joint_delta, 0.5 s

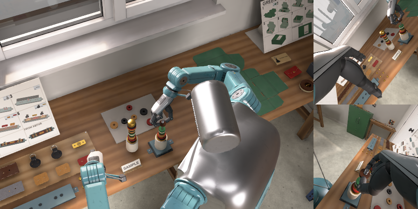R joints 48 51 -40 130 85 -74 12, 350 -112 198, -30 19 -93, 52 85 0, 13, tips 17 27 107, 18 65 108, 6 44 66. L joints 9 107 20 129 117 -57 -1, 382 272 354, 0 0 -100, -71 70 0, 96, tips 15 12 123, 21 -106 124, 4 -106 125. Torso joints 281. Base. Camera -52 675 1558, 29 -51 -81, -84 -54 4

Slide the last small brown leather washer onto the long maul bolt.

R447502477481457541457497t500501499i501496499m500500500 B500500500
